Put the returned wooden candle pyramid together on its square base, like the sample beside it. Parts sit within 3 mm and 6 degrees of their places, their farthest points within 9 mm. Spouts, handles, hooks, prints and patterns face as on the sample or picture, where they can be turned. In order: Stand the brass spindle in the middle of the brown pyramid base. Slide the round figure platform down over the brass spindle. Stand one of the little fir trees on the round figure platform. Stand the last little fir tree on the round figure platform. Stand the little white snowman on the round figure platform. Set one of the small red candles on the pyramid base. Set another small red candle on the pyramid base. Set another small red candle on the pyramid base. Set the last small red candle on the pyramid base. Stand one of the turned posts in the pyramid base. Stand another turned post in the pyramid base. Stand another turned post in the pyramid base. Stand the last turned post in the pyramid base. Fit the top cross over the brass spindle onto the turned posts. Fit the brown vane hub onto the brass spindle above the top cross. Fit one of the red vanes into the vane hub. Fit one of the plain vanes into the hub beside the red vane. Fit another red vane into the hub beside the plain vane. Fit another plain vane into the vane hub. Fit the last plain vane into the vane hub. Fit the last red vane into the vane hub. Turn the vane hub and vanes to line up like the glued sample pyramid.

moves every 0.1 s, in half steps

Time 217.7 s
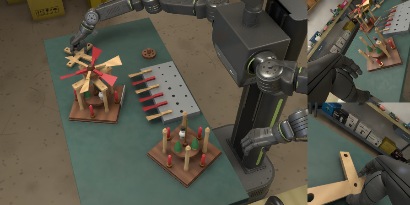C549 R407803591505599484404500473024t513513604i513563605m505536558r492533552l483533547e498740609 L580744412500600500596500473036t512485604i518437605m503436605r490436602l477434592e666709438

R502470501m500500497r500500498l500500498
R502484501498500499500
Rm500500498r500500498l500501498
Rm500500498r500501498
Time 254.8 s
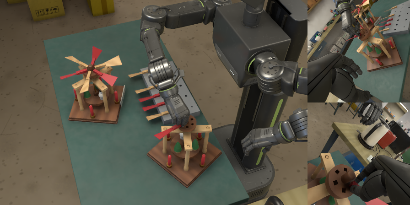C549 R523755445503600496556495417000t514530603i513547606m506538553r491536547l482535543e499716538 L580744411500600500596500473036t512485604i518437605m503436605r490436602l477434592e665709438

hold
R501506504
R501500504t502523490i505474487
R501498502t501508498i502491497
R499498502t500499500i500501500
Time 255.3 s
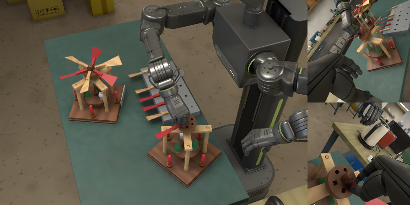C549 R523754445503600497556495417001t514529604i514548606m506538553r491536547l482535543e499716539 L580744411500600500596500473036t512485604i518437605m503436605r490436602l477434592e665709438

Rt500499500
R501496504t500499499i499502499
R501476504t500498500
R500454506i499502500
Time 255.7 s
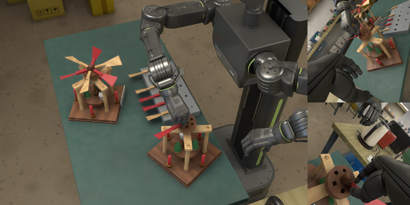C549 R523753446503600497556496417004t513527604i513550605m506538552r491536547l482535543e499716539 L580744411500600500596500473036t512485604i518437605m503436605r490436602l477434592e665709438

R498432516500502500500t500494500i500508500m500499504r500498502l500500502
R494428530502506501500t500495500i500507500m500499503r500499503l500499503
R488466561502508501500i500505500m500499506r500498505l501498505e482472555
R481514590502508501500t499499501m499500505e467490588
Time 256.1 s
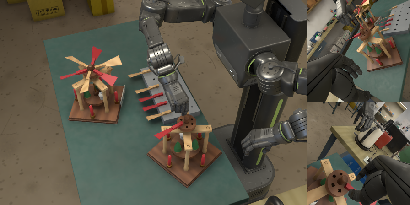C549 R521744452502600497553497415012t513522604i513557605m506536557r491534551l482533547e498710543 L580744411500600500596500473036t512485604i518437605m503436605r490436602l477434592e665709438

R475552611502508501500m499500505r500500502l500500503
R472564617502508501500m500500502r500500502l500500501
R474568617502508501500m500500502l500500501
R476568616502508501500m500500502l501500501
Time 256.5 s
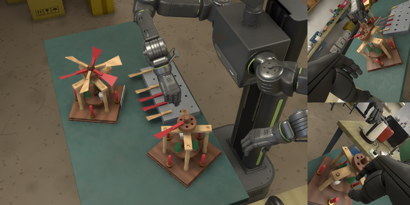C549 R516754471502600497548497413012t513522605i513557606m505536561r491534554l482533549e491713562 L580744411500600500596500473036t512485604i518437605m503436605r490436602l477434592e665709438

R476568618502510501500r500500502e488528617
R476568618502510501500l501500501e496528617
R474568617502508501500l500500501e504530619
R476568618502508501500e513532617
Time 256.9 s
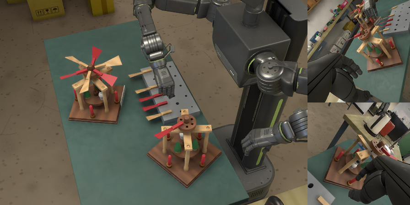C549 R512765489501600497544497410012t513522605i513557606m505536562r491534555l482533550e490718583 L580744411500600500596500473036t512485604i518437605m503436605r490436602l477434592e665709438

R476570618504508499500
R476568618504508501500
R474568617502508501500
R474568617502510501500
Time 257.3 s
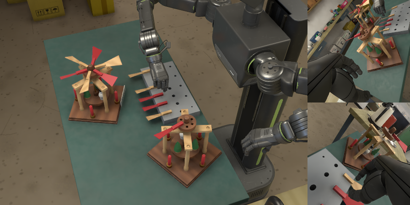C549 R507778511501600498539498408012t513522605i513557606m505536562r491534556l482533550e495725603 L580744411500600500596500473036t512485604i518437605m503436605r490436602l477434592e665709438

R474566615502510501500
R476564609504508501500e556524593
R481552590502506501500e550516571
R487538567502504501500
